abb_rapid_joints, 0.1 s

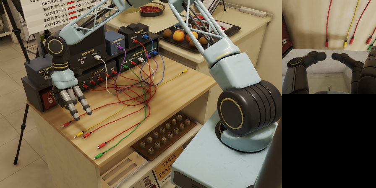R joints 28 56 54 94 -40 56 -136, 749 130 96, -8 16 -98, -99 10 10, 14, tips 0 -19 158, 30 125 157, 0 18 160, -30 125 157. Torso joints 493. Camera -56 687 832, 48 -65 -59, -81 -59 0
MoveAbsJ [27.8,56.2,53.9,94.0,-40.2,56.0,-136.4], vmax, fine, tool0;
g_MoveTo 13.8;
Set_thumb [0.0,-19.5,157.6];
Set_index [30.3,124.8,156.9];
Set_middle [0.0,17.7,159.9];
Set_ring [-30.3,124.5,156.9];
Set_torso [492.6];

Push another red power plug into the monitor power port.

MoveAbsJ [27.7,56.5,53.6,94.3,-40.8,55.1,-136.5], vmax, fine, tool0;
Set_thumb [0.0,-19.3,157.7];
Set_index [30.3,124.8,157.1];
Set_middle [0.0,18.4,159.9];
Set_ring [-30.3,124.8,156.7];
